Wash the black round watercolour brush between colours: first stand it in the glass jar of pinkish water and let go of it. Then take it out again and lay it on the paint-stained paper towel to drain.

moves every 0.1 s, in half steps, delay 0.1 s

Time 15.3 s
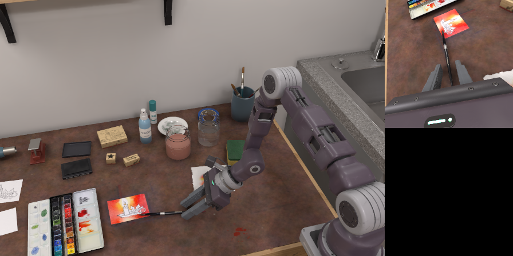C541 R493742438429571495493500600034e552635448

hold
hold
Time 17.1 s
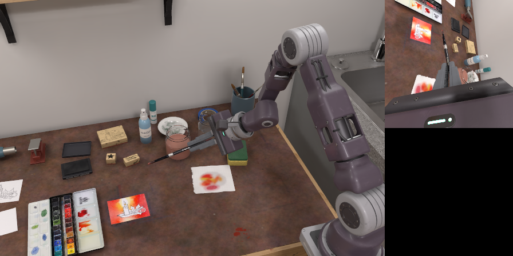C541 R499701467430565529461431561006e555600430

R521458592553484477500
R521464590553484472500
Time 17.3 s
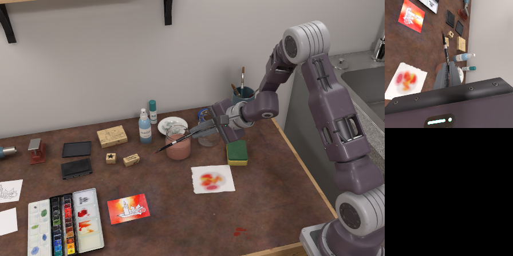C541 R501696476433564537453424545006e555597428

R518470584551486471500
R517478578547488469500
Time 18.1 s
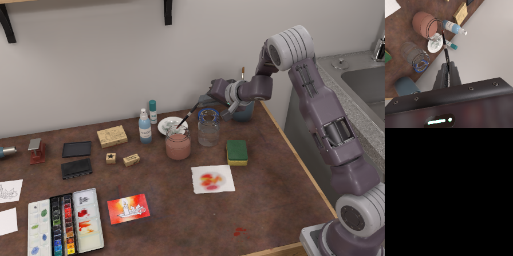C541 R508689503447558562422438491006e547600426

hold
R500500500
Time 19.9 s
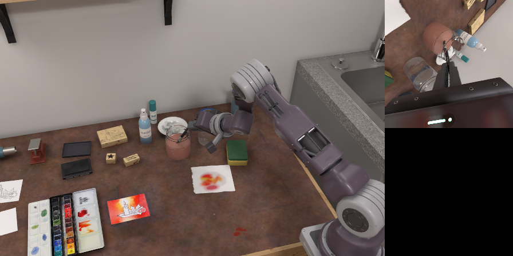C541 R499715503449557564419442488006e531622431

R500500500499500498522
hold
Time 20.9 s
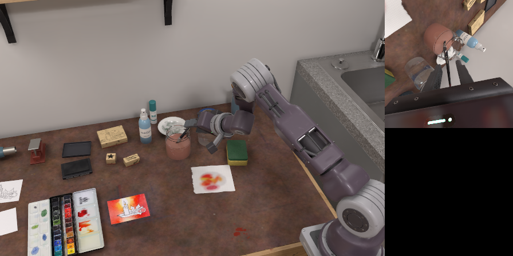C541 R500714501449558564419443488036e531621430

R515482462
R513484467
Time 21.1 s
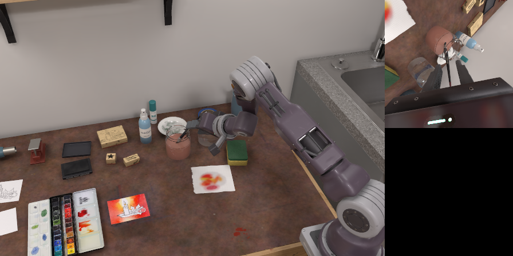C541 R501712497449558564419443488036e530618428

R509490478
R504494489
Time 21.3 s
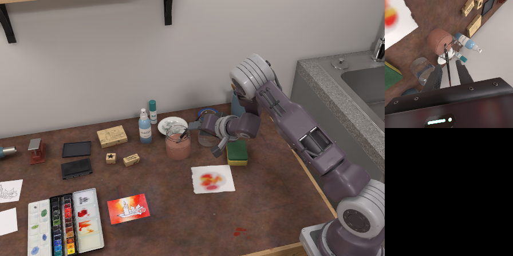C541 R503710494449558564419443488036e530616426

hold
hold
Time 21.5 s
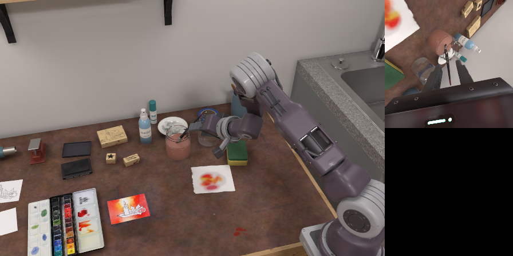C541 R503710492449558564419443488036e530615425

hold
R492514521499498503497
R483526539497498504497e515530535
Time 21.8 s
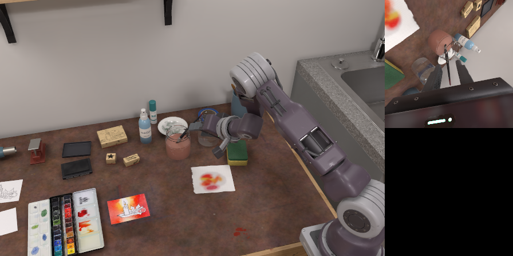C541 R503710492449558564419443488036e530615425

R478530548496498506500
R481524544
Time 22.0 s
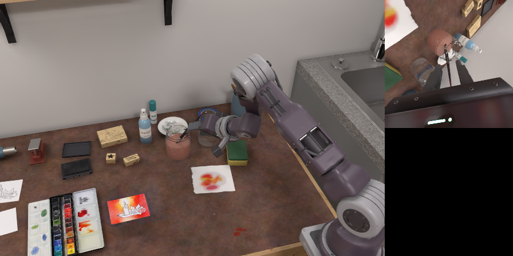C541 R502712496448558563420441488036e531618428

R484518536499500503500
R490514525
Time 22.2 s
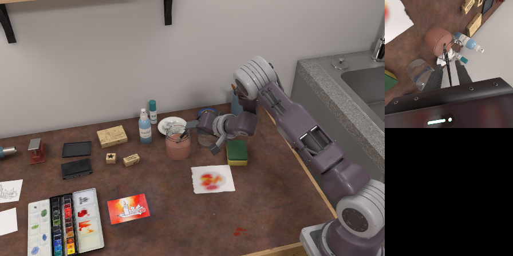C541 R500715500447557562421440488033e533621432

R495508513
R498502505
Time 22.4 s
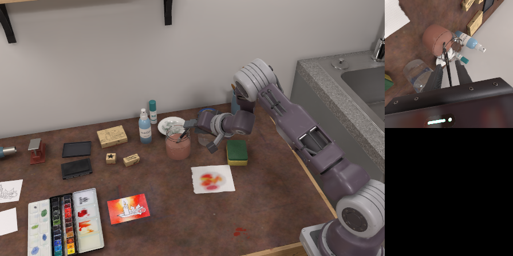C541 R498716503447557562421440488033e533623433

hold
R500498500500500500467
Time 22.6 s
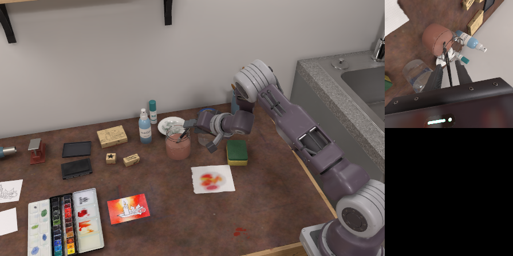C541 R498717504447557562421440488033e533624433

hold
R500500500
hold
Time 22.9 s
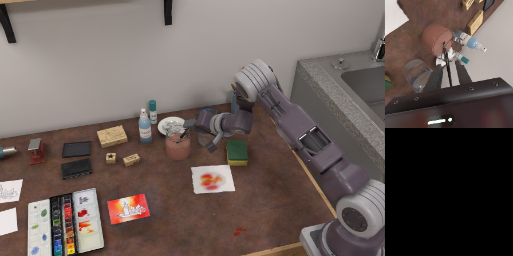C541 R498716504447557562421440488033e533624433

hold
hold
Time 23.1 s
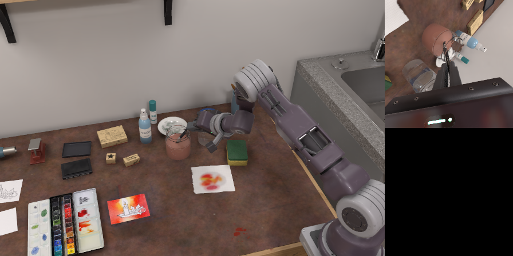C541 R498716504447557562421439488006e533624433

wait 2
R510478502
R520452504
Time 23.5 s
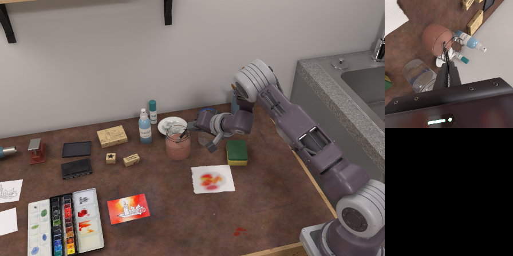C541 R498716504447557562421439488006e533624433

R531424505
R536408505496502502500
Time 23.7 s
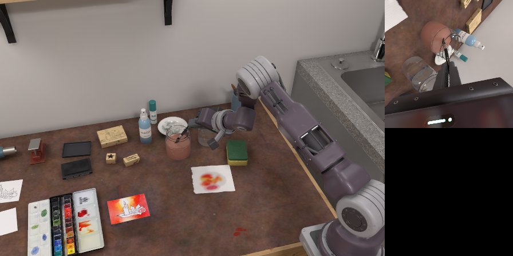C541 R500712504447557562421440488006e535620433

R541402498489508510500
R542410491480516518500
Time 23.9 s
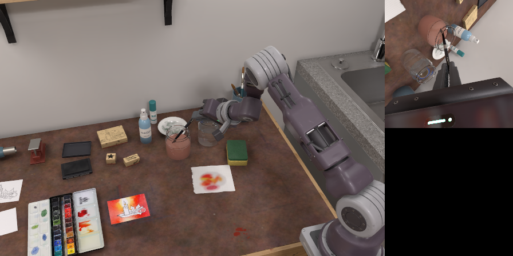C541 R503703505447558562421439489006e539613431

R536440478471524527500
R530474466466528532500
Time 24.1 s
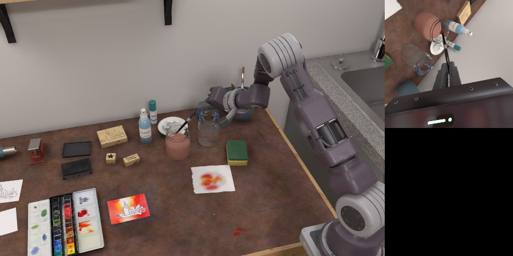C541 R508694504447558561425434497006e546604429

R526504457464530535500
R525522450461530534500
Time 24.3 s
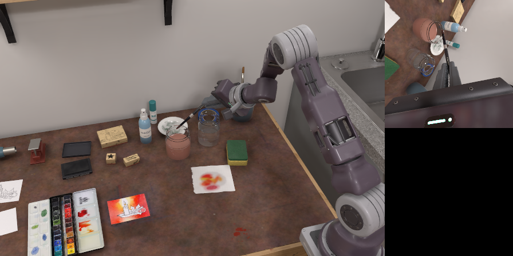C541 R511691501446559560432427511006e550600427

R523538447461532534500
R526546443462532531500
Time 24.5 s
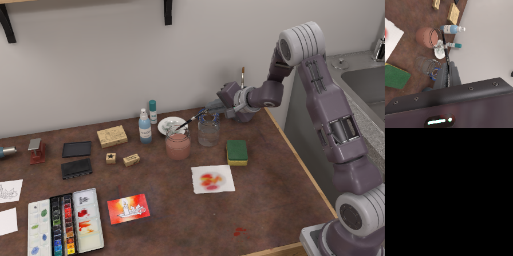C541 R514692496445560558444422528006e554598428

R528554442462532531500
R528558442462532531500
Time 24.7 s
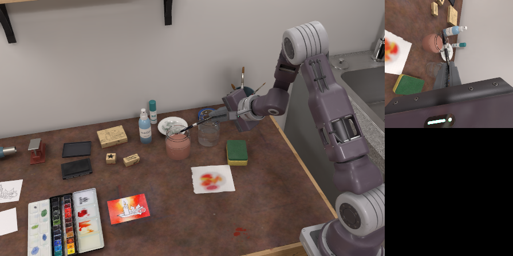C541 R516697490445562556457421544006e555599429

R529562440461532530500
R530566442461532530500
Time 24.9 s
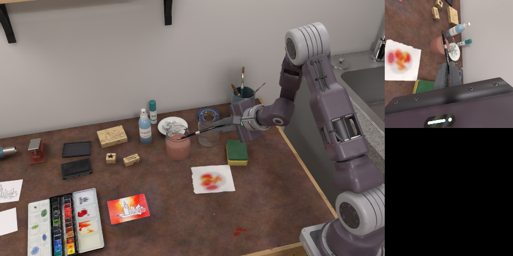C541 R519702485444563554471424558006e557601432

R528568442460534528500
R529568444460534528500e531556547
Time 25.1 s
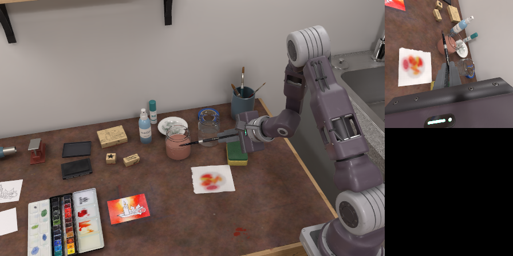C541 R522709479444564552486430570006e559605436

R525566446462534527500e535558545
R523564451462534527500
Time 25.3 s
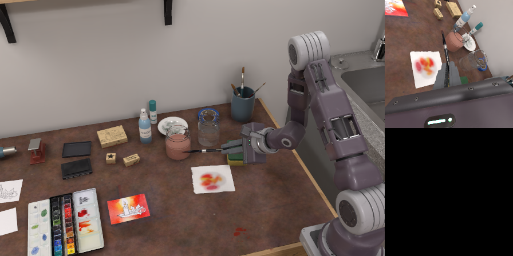C541 R525716473444566550502440580006e562610441

R520560459461536525500
R517554465461534525500
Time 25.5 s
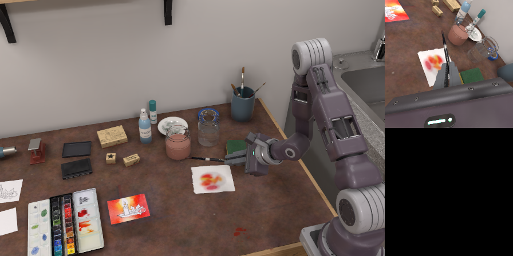C541 R527722468443567549517452586006e565617445

R511546472463534524500
R508536480464532522500
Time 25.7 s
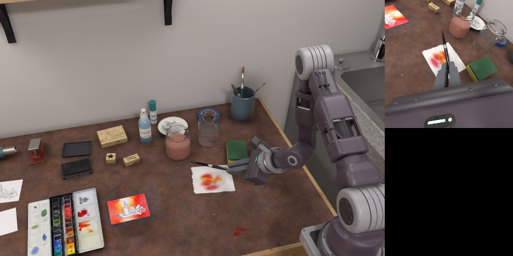C541 R529728465443568547532466589006e569623449

R506526488469530519500
R502516495472526516500
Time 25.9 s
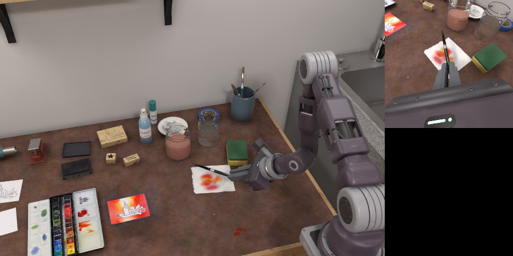C541 R530732462443569545544480587006e573627451

R502508499479520512500
R500504500485516510500
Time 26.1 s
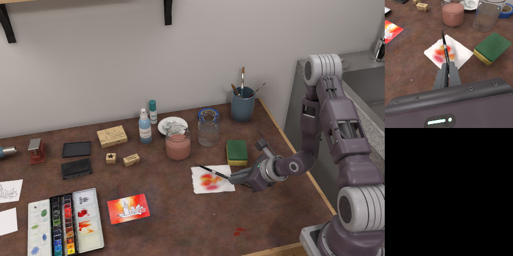C541 R530733462443570543553491584006e576629452

R500502500492508506500
hold
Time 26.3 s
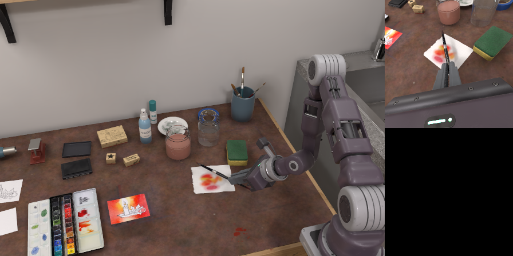C541 R530734462443570542558498581006e578629452

hold
R500500500500500500500
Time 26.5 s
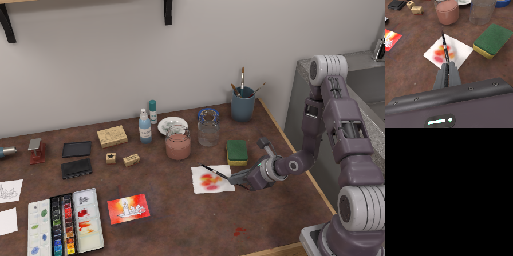C541 R530734462443570542559500581006e579629452

hold
R499510498
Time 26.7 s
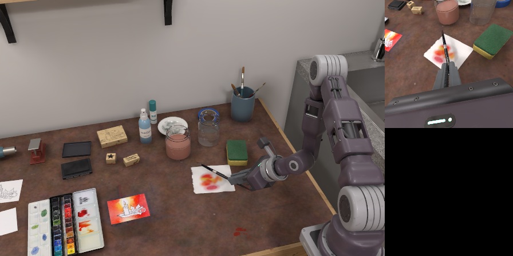C541 R530734462443570542559500581006e579629452

R499528498
R498538501
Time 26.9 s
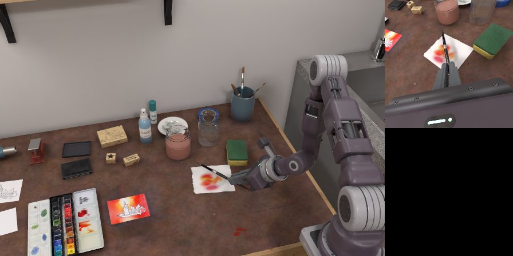C541 R530735462443570542559500581006e578630452

R500536500
R500524500
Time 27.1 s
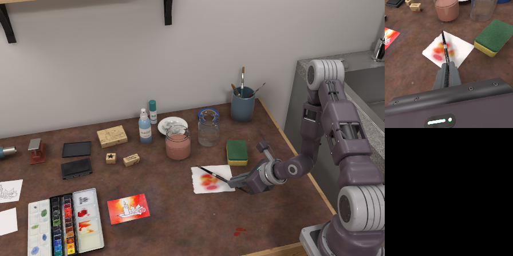C541 R530738462443570542559500581006e578634453

hold
R500502500
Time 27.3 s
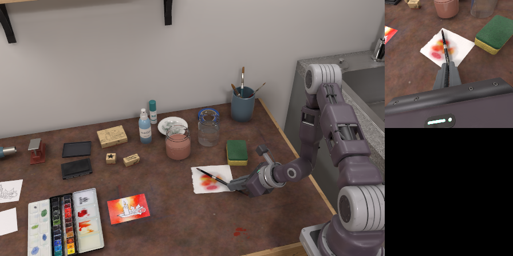C541 R530741462443570542559500581006e578637454

hold
hold
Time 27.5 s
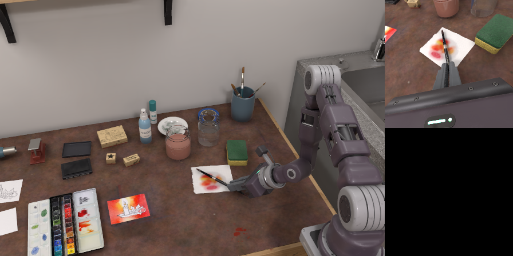C541 R530741462443570542559500581006e577637454

R500500500500500500516
hold
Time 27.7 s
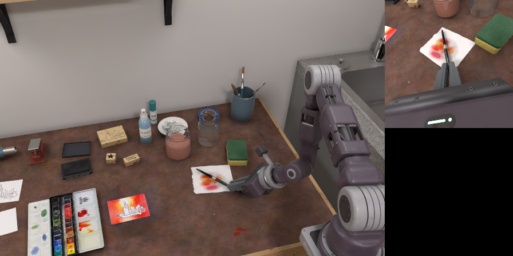C541 R530741462443570542559500581006e577637454

hold
hold
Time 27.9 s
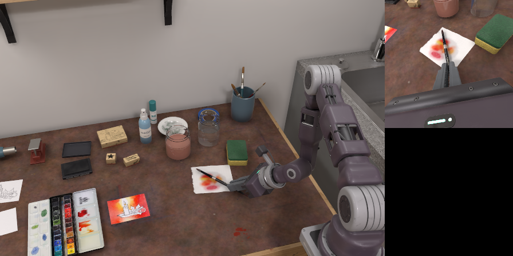C541 R530741462443570542559500581012e577637454

R500496500500500500504
R502480499
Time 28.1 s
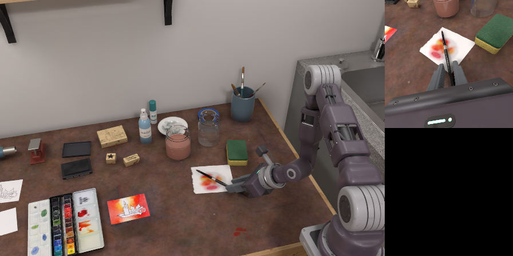C541 R530741462443570542559500581022e577637454

R504460498500500500515e513458490
R508436494e520432482
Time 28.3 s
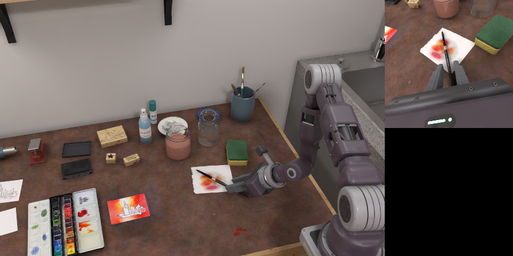C541 R530740462443570542559500581026e577636454

R516418488500500500514
R523416483
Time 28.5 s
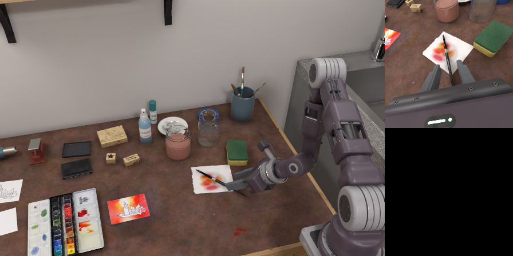C541 R531734461443571542559500581041e579629452

R528424480500500500515
R525438479
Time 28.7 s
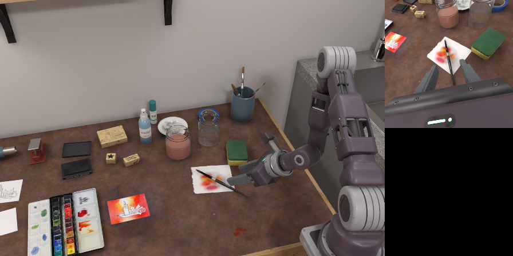C541 R533725460443571542559500580055e582620449

R525450482
R515472489
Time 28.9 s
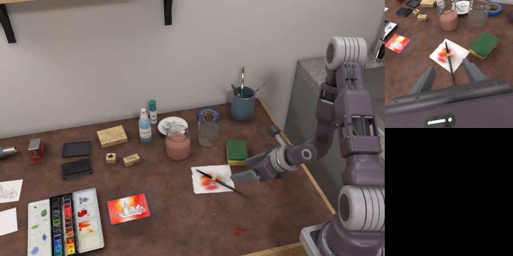C541 R536719457443571542559500580070e584613445

R506490495
hold
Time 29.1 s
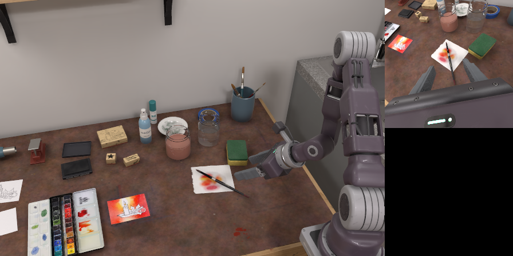C541 R538715456443571542559500581070e586609443

hold
hold
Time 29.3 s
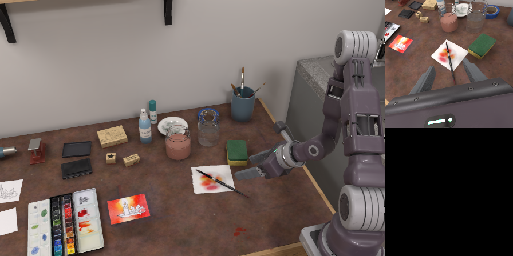C541 R538715456443571542559500581070e586609443

hold
hold
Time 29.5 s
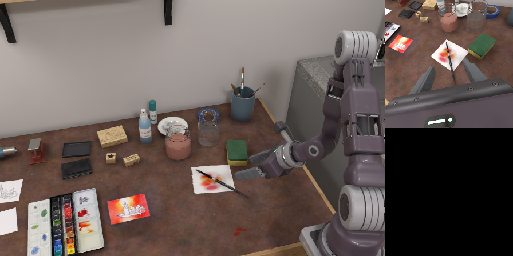C541 R538715456443571542559500581070e586609443

hold
hold
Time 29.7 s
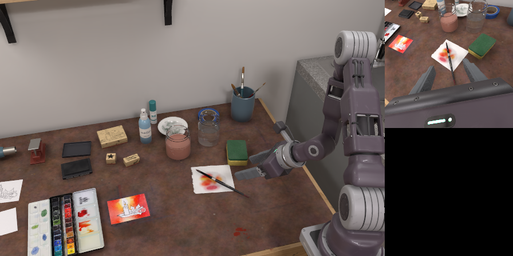C541 R538715456443571542559500581070e586609443

hold
hold
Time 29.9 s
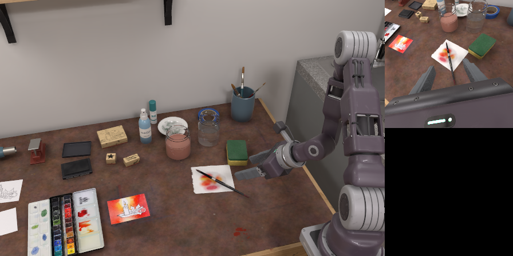C541 R538715456443571542559500581070e586609443

hold
hold
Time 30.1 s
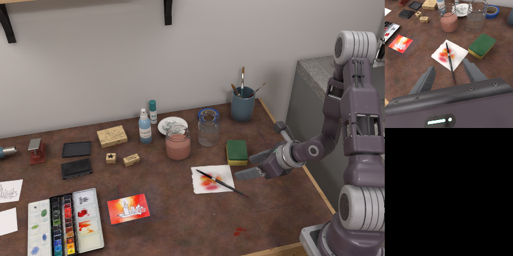C541 R538715456443571542559500581070e586609443

hold
hold
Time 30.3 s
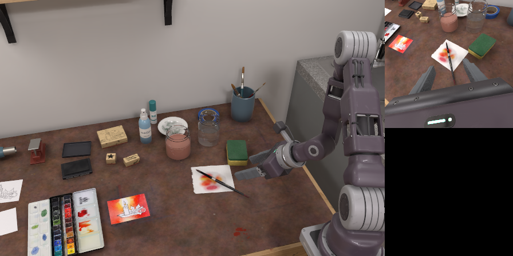C541 R538715456443571542559500581070e586609443

hold
hold
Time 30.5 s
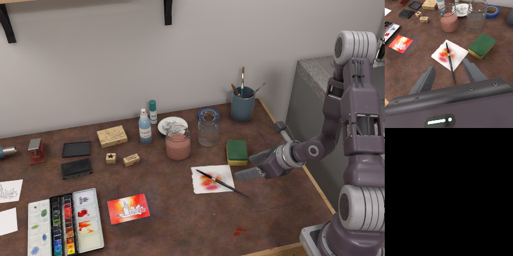C541 R538715456443571542559500581070e586609443

done
